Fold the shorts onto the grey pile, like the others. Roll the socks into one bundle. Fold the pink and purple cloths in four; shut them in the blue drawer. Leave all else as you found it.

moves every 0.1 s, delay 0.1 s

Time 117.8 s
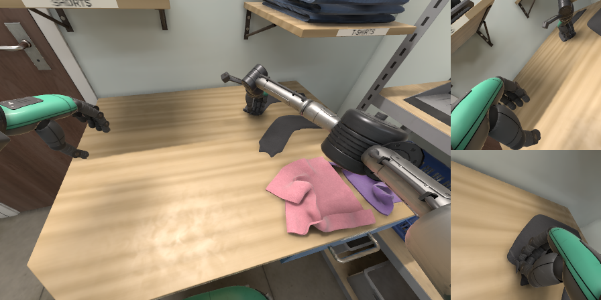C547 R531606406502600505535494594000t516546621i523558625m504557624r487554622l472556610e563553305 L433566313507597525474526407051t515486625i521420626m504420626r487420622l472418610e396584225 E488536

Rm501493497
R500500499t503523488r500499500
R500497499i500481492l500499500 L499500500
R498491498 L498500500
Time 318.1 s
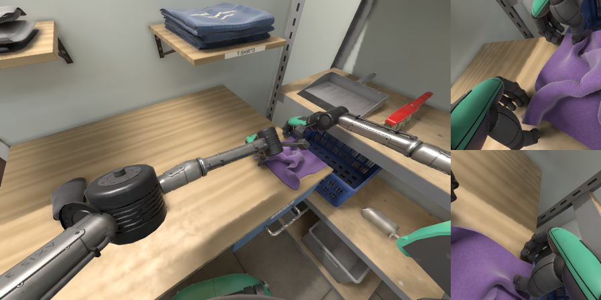C548 R571626380503600506459496591033t515522624i521571625m504571625r487571621l472573609e611557281 L534627355500600504499504400048t515485624i521422625m504422626r487422622l472420610e465565280 E488542

R500508500 L500502501
L500501501
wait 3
Rt501501501
L501501502
hold
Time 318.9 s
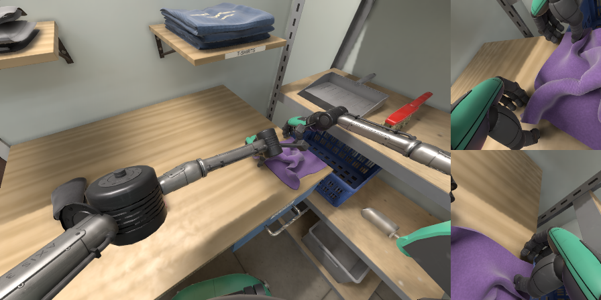C548 R571626381504600506459496591033t515522624i521571625m504571625r487571621l472573609e611558282 L534627355500600504499504400048t515485624i521422625m504422626r487422622l472420610e465566280 E488542

L501501502
hold
hold
Rt501503500i500499500r500496500l500496500 Lt500497500i500501500m500501500r500502500l500502500
Rt501507499i500497500m500499500r500495500l500495500 Lt501492499i500504499m500503499
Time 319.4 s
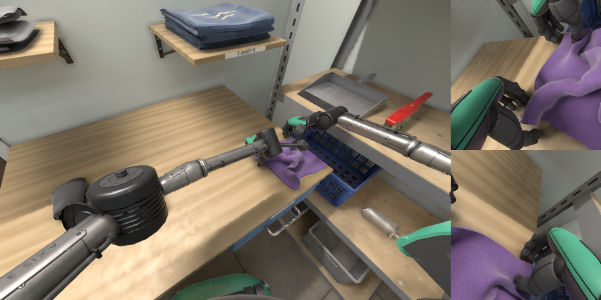C548 R571626381504600505459497591033t515523625i521571625m504571625r487571621l472573609e611558282 L534628355500600504499504400048t515485624i521422625m504422626r487422622l472420610e465566279 E488542

Rt501503499i500499500m500499500r500497500l500497500 Lt501487498i500507499m500504499
Rt501507499i500498500m500498500r500497500l500497500 Lt501486498i500507499m500505499
Rt500499500i500501500m500499500r500500501l500501500 Lt501485497i500508499m500505499r500503500l500503500
Rt501506499i500497499r500498500l500498500 Lt499505502i500498501m500499501r500504500
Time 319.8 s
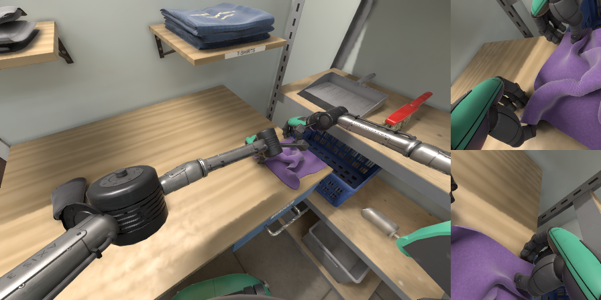C548 R571627381504600505459497591029t515525624i521569625m504569625r488566622l473568609e611558282 L534628356500600504499504400024t516468622i521431624m504427624r487424622l472422610e465566279 E488542

Rt501513497i500493498m500497499r500498500l500498500 Lt499511502i500496501m500500501r500502500
Rt502519495i500490498m500496499
Rt502516496m500496499 L500500501
Rt500492503i500505502m500501501r500501500l500501500
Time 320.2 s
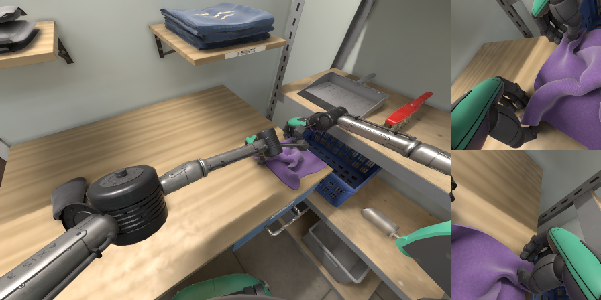C548 R571627380503600506459496591008t516540620i521560623m504566624r488564622l473567609e611558281 L534628355500600504499504400037t515478624i521427625m504427625r487427622l472424610e465566279 E488542

Rt500493503i500503501m500500501r500497500l500497500
Rt500496502i500501501m500499501
Rt500498501l500496500 Lt500498500i500502500m500502500r500503500l500502500
Rt500497501i500499500r500498500 Lt500497500i500501500m500501500l500503500
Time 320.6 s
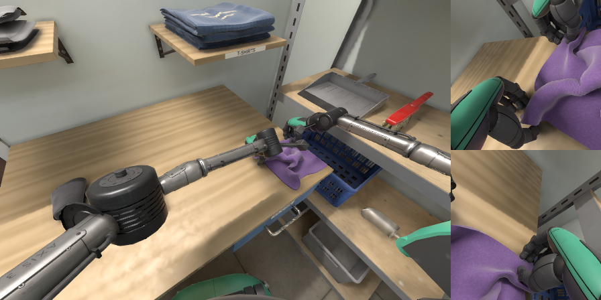C548 R571627381503600506459496591012t515537622i521563625m504565625r488562622l473564609e611558281 L534628355500600504499504400037t515479624i521427625m504427625r487427622l472425610e465566279 E488542

Rt500496501r500498500l500498500 Lt501490498i500504499m500503499
Rt500495502 Lt500500501i500500501m500501500
Rt500497501m500499500 Lt500495500i500503500m500502500r500504500l500505500
Rt500501500i500498499m500498499 Lt499502501i500500501r500502500l500502500
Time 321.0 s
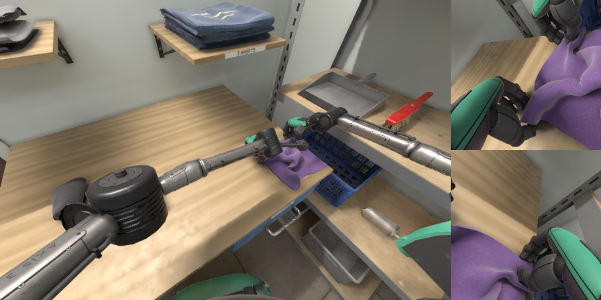C548 R571627381503600506459496591012t515537622i521563625m504565625r488560622l473562609e611558281 L534628355500600504499504400030t515474624i521429626m504430625r487430622l472428610e465566279 E488542

Ri500497500 Lt500498500i500503500r500504500l500504500
Ri500498500 Lt501491498i500506499m500503499r500504500l501504500
Rt501503500i500497500 Lt501486496i500509498m500504499
Rt501509497i500494498m500496499l500499500 Lt502479493i500512497m500507498r500503500l500503500
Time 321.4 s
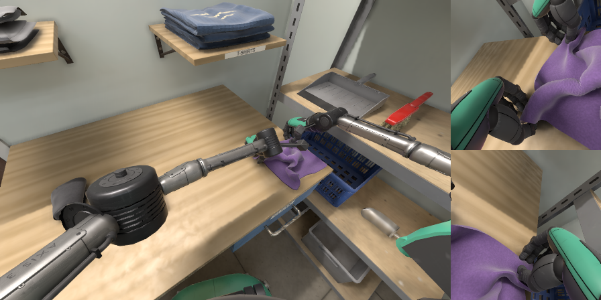C548 R571627381503600506459496591009t515538622i521561625m504564624r488560622l473562609e611558281 L534628355500600504499504400016t516466622i521436625m504433624r487435622l473434610e465566279 E488542

Rt502514495i500491497m500495499r500499500 Lt502480492i500511496m500507498r500503500l500502500
Rt502517493i499489496m500494498l500499500 Lt502483492i499510496m500507498l500502500
Rt502518492i499487495m500494498r500499500l500499500 Lt501484493i499511496m500505499r500503500l500503500
Rt502520491i499485495m500493498r500499500l500499500 Lt502484493i499512496m500504499
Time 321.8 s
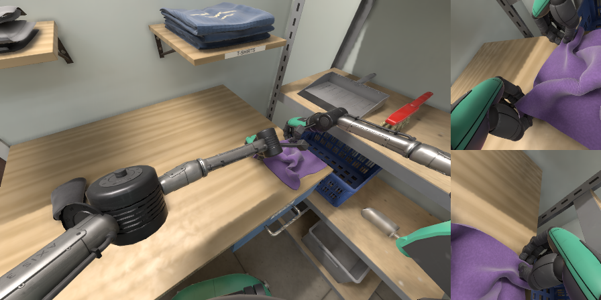C548 R571627381503600506459496591003t516543621i521560624m504561624r488559622l473561609e611558281 L534628355500600504499504400001t517456619i521440623m504440622r487438622l473436610e465566279 E488542

Rt503520490r500499500l500499500 Lt502483493i500514496m500504500r500503500l500503500
Rt503521490i500484494m501493498r500498500l500498500 Lt502483491i500515495r500503500l500503500
Rt503521489i499483493m501493497l500498500 Lt502482491i499516495m500504499
Rt503522489m501492497r500498500l500498500 Lt502482491i499517494m500505498r500503500l500503500
Ri499482493m500492497
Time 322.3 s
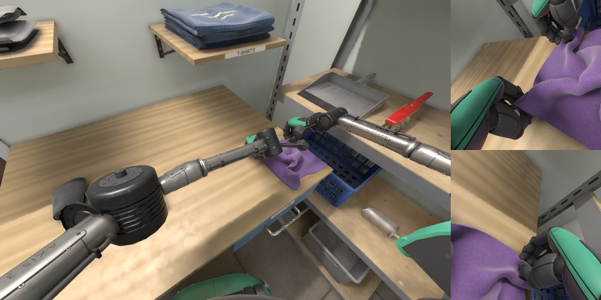C548 R571627381503600506459495591001t516544621i520561625m505559624r488556622l473558609e611558281 L534628355500600504499504400000t516454620i521439625m504444623r487443622l472441610e465566279 E488542

Lt503481491i499518494
Lm501505499r500502500l500501500
Rr500499500l500499500 Ll500501500
Lt504480490i499519493m501506498r500502500l500502500
Li499520493m500506498
Ll500502500
Lt504479489i499520492m500507497r500501500
Lt504478489i499521492r500502500l500502500
hold
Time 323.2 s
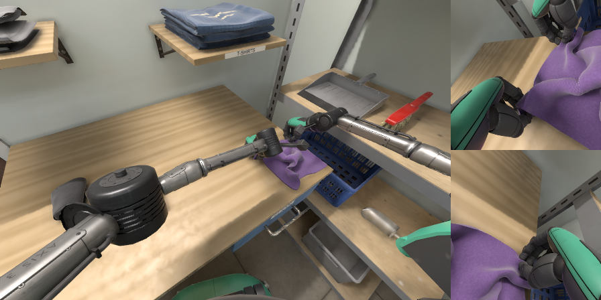C548 R571627381503600506459495591001t516544621i521561625m504559624r488555621l473557609e611558281 L534627355500600504499504400000t515453621i521440626m504445624r487448622l472446610e465566279 E488542

R500504499i499481493
R500502498 L499499500t504478488m501507497
R499499498t503522489 L498496500500499500500
R498494497500501500500t503523488m500492497 L496490499501498500500
R497488496500501501500l500499500 L495486497
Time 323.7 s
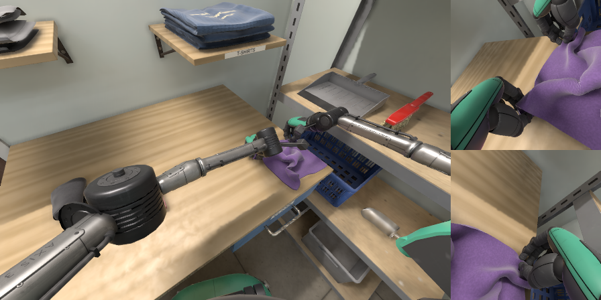C548 R571626380503600506459496591001t516544621i521560625m504559624r488555621l473557609e611558281 L533626355500600504500504400000t515453621i520440626m504445624r487448622l472446610e464566279 E488542

R497483495501502501500i499481493r500499500 L494483496502498500500t504477488e487494506
R497480495501502501500m501492497 L494482496502498500500
R497481495501502501500t503524488 L494482497502498500500i499522491m500508497
R497482496501501502500m501491497r500499500 L493482497501498500500r500501500l500501500
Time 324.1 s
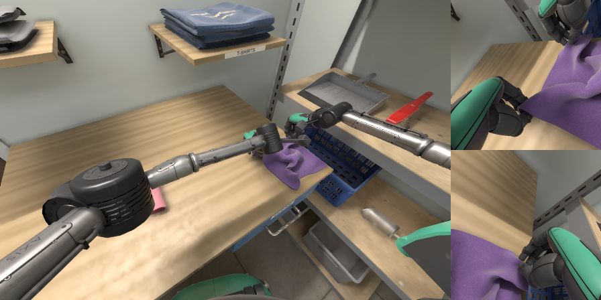C548 R570620378502600507461494592000t516543621i521560626m504558625r488554622l473556609e614555279 L531620354500600507503507400000t515453621i520439626m504444624r487448622l472446610e459564281 E488542

R497482496501501502500i499480492l500499500 L494483496501498500500
R497483496501501501500t503525487r500499500 L494484497501498500500
R498487496501501501500m500491496 L496488497
R499492498 L497492498500499500500
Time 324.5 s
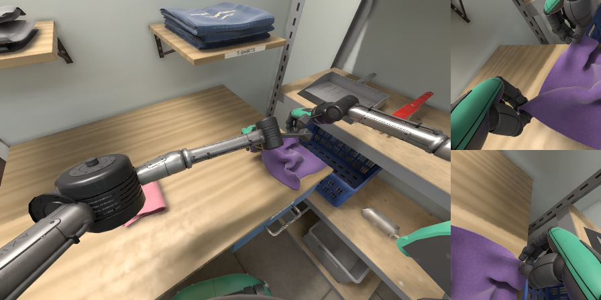C548 R568613377500600509463492592000t516543622i521560626m504558625r488553622l473555609e616552277 L528613353500600508505508400000t514453621i519439626m504445624r487449622l472447610e455563282 E488542

R499496499 L499496499
hold
Rl499499500
hold
hold
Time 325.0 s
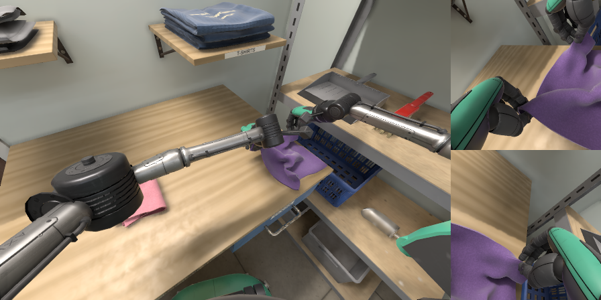C548 R568612376500600509463491593000t516543622i521560626m504558625r488553622l472554609e616551276 L528612352500600508506508401000t514453621i519439626m504445624r487449622l472447610e454562282 E488542

hold
hold
L499500499
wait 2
L500499499
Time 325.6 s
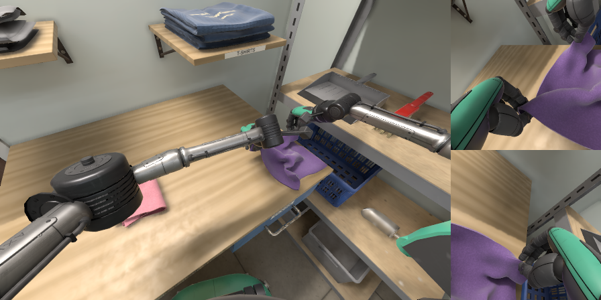C548 R568612376500600509463491593000t516544622i521560626m504558625r488553622l472554609e616551276 L528612352500600508506508401000t514453621i519439626m504445624r487449622l472447610e454562282 E488542

hold
hold
hold
R499495498 L498495500e497495503
R498489497e503492499 L495489499501499500500e493490505
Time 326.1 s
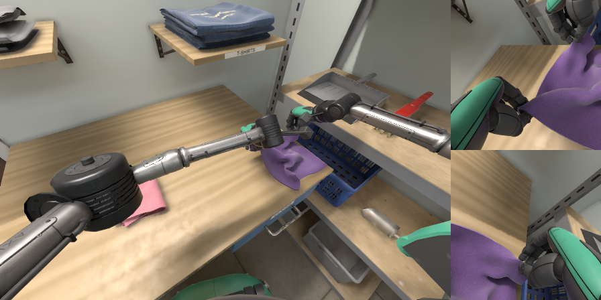C548 R568612376500600509463491593000t516544622i521560626m504558625r488553622l472554609e616551276 L528611352500600508506508401000t514453621i519439626m504445624r487449622l472447610e454562282 E488542

R495479494 L490480497500498500500e487484507
R492472491500499501500 L485473495500497500500e483483506
R489469489499498502500 L482469493500497500500e480478507
R488467488499498502500 L481468492500497500500e479477506
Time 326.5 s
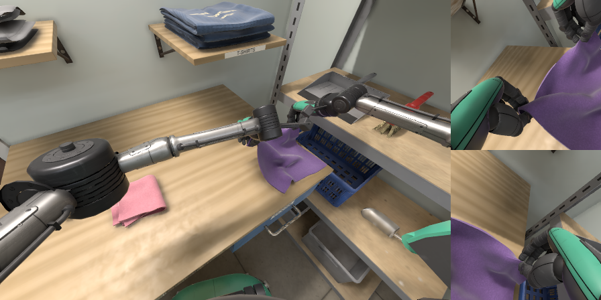C548 R566603373499600509462491592000t516544622i521560626m504558625r488553622l472554609e618548275 L523603350499600509509509401000t514453621i519439626m504445624r487449622l472447610e449557285 E488542

R487469488499498501500 L480469491499497501500e479481504
R486470487499498501500 L479470491499497501500
R484471487499499501500 L478472490
R483472486 L477472489499500500500
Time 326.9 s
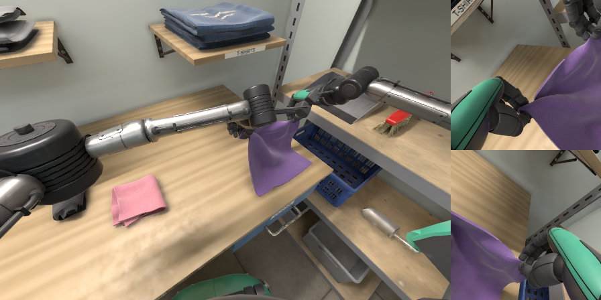C548 R560591368497600508460491591000t516544622i521560626m504558625r488553622l472554609e620544273 L515591347499600509513509401000t514453621i519439626m504445624r487449622l472447610e440550286 E488542

R481473485499501500500 L476473487
R479474484 L475473487498501500500
R477474484499500500500 L474474487e473489495
R476475483499500500500 L472475487498501500500e472489494
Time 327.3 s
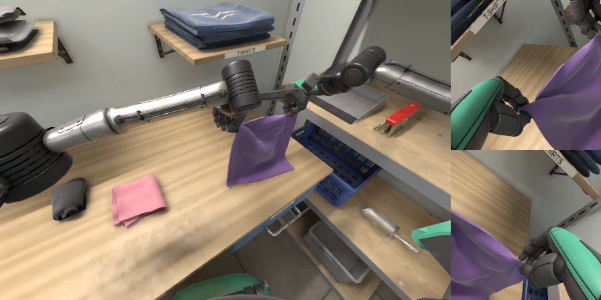C548 R553580362497600507461492592000t516544622i521560626m504558625r488553622l472554609e620542273 L506580342499600508512508401000t514453621i519439626m504445624r487449622l472447610e430547285 E488542

R475476483498500499500 L471476486e471491492
R474478482 L471478485499501500500e473493491
R474479482 L471480485499501500500
R474482481499501500500 L471481485498501500500
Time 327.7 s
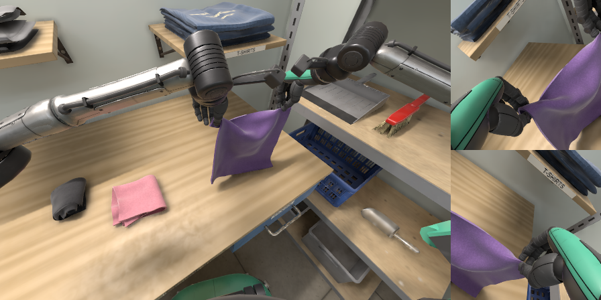C548 R543571355498600506461494592000t516543622i521560626m504557625r488553622l472554609e618542277 L494570336500600507511507401000t514453621i519439626m504445624r487449622l472447610e419543282 E488542

R474483480 L471483485498501500500
R473484479499502500500 L471485484499502501500
R473486478498502500500 L470486483499502501500
R473487478498502499500 L469487481
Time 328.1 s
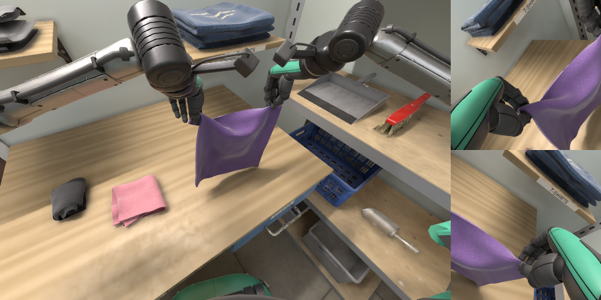C548 R531563346498600505463495593000t516543622i521560626m504557625r488553622l472554609e613543284 L481563328499600505508505400000t514453621i519439626m504445624r487449622l472447610e406541275 E488542

R473488477499502499500 L470488481498501500500e473495480
R474490478499502500500 L472491481498502500500
R480493483499502500500 L479492486
R487496489 L486496490
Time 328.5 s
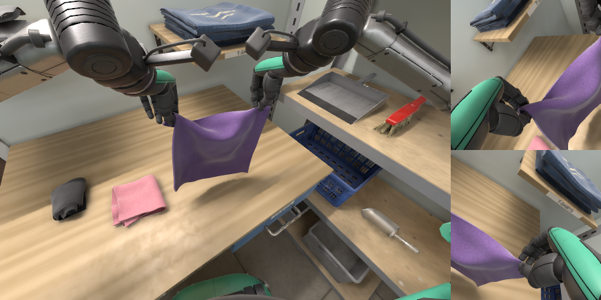C548 R522560338498600503466496594000t516543622i521560626m504557625r488553622l472554609e608544289 L471560321500600504506504400000t514453621i519439626m504445624r487449622l472447610e398540269 E488542

R494498494 L494498496
hold
hold
hold
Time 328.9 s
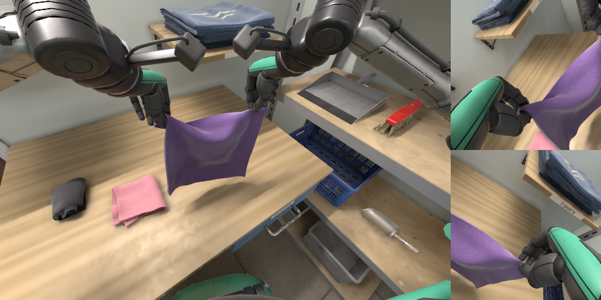C548 R519559336499600503467497594000t516543622i521560626m504558625r488553622l472554609e605544292 L469559320499600503506503400000t514453621i519439626m504445624r487449622l472447610e395540265 E488542

hold
hold
hold
hold
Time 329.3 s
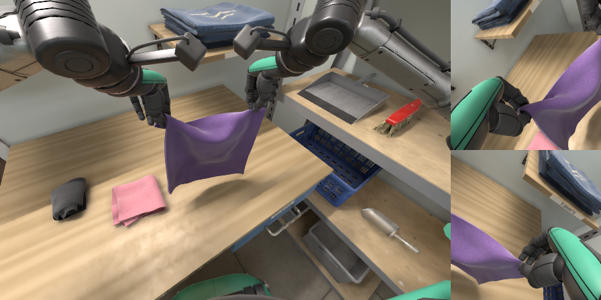C548 R519559336499600503466497594000t516543622i521560626m504558625r488553622l472554609e605544292 L469559320499600503506503400000t514453621i519439626m504445624r487449622l472447610e395540266 E488542

hold
hold
hold
hold
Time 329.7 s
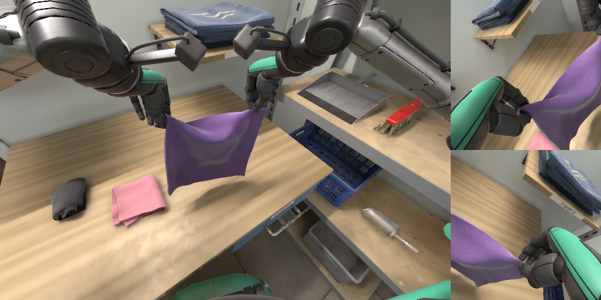C548 R519559336499600503466497594000t516543622i521560626m504558625r488553622l472554609e605544292 L469559320499600503506503400000t514453621i519439626m504445624r487449622l472447610e395540266 E488542

hold
hold
hold
hold
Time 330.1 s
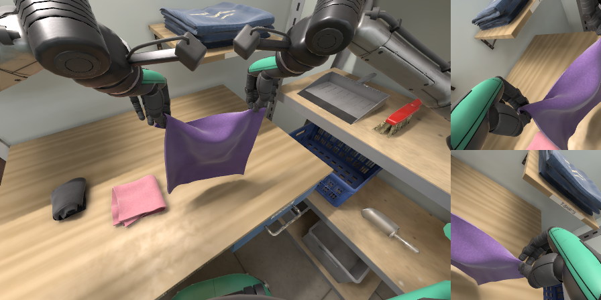C548 R519559336499600503466497594000t516543622i521560626m504558625r488553622l472554609e605544292 L469559320499600503506503400000t514453621i519439626m504445624r487449622l472447610e395540266 E488542

hold
hold
hold
hold
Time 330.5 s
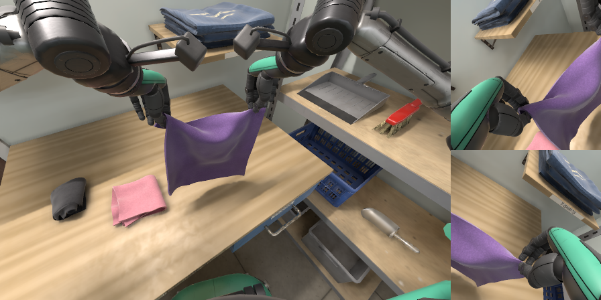C548 R519559336499600503466497594000t516543622i521560626m504558625r488553622l472554609e605544292 L469559320499600503506503400000t514453621i519439626m504445624r487449622l472447610e395540266 E488542

hold
hold
hold
hold
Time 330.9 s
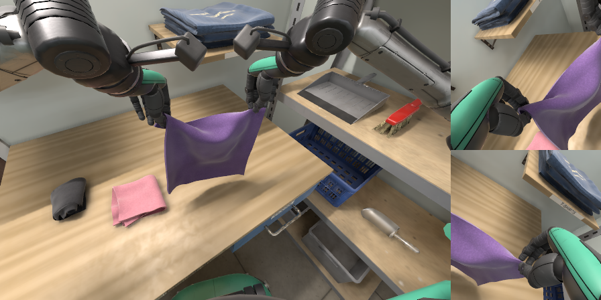C548 R519559336499600503466497594000t516543622i521560626m504558625r488553622l472554609e605544292 L469559320499600503506503400000t514453621i519439626m504445624r487449622l472447610e395540266 E488542

hold
R499500504501500500500 L498502504501500500500
R498500509502500501500 L496505509502500500500
R495501516503500501500 L494510517504500500500
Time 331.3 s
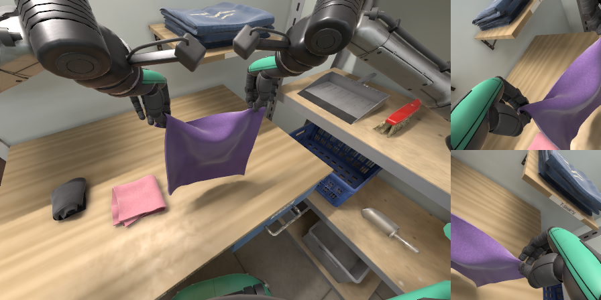C548 R519559337499600504466496594000t516543622i521560626m504558625r488553622l472554609e605544292 L468559321499600504506504400000t514453621i519439626m504445624r487449622l472447610e395540266 E488542

R493501521504500501500 L493515524506500500500
R492502525505500502500e494501505 L491517529507500500500
R492503526506500502500 L490517530507500500500
R493504526506500502500 L491517529508500500500
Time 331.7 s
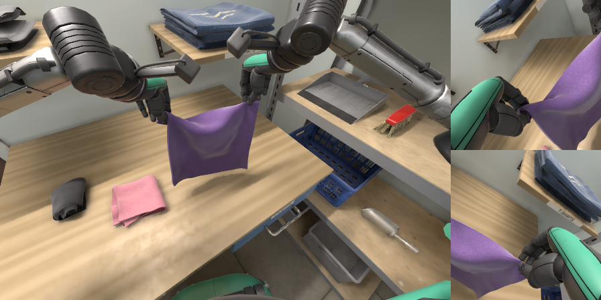C548 R516560346496600509466490594000t516544622i521560626m504558625r488553622l472554609e603545294 L465565331499599512506512401000t514453621i519439626m504445624r487449622l472447610e394543264 E488542

R493505525506500502500i499479492 L491517528508500500500
R492506526505500502500 L491517528507500500500
R492508527504501501500t503526487r500499500 L491516529507500500500e500506499
R492511527503501501500m501491496 L491516529507500500500
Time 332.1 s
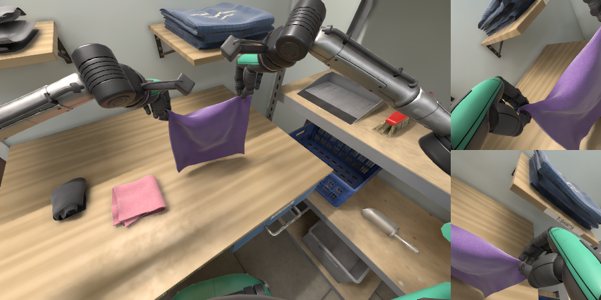C548 R513562357494599516467483593000t516543622i520560626m504558625r488553622l472554609e600547296 L461572343499598521506521402000t514453621i519439626m504445624r487449622l472447610e393548262 E488542

R492514526 L491515528507500500500
R494515519502500501500i500478491m501490496r500499500l500499500 L493515521506500500500
R497516511 L496516512505499500500
R500517500t503527486 L500516501i501523491
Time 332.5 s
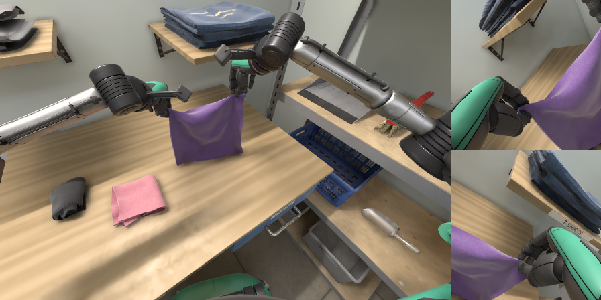C548 R510568365493598518467481593000t517543622i526559626m504558626r488551622l472553609e595550298 L458578353498596529505529404000t514453621i519439626m504445625r487449622l472447610e394550262 E488542

R503517492500500500500m500490495r500499500 L503518492502500500500
R505519485498500499500t503517490i494492496m500490495l500499500e511502491 L504518485
R505519482t502510495r500499500 L505519482m501508496
R505519482498500499500t503509495 L506518481
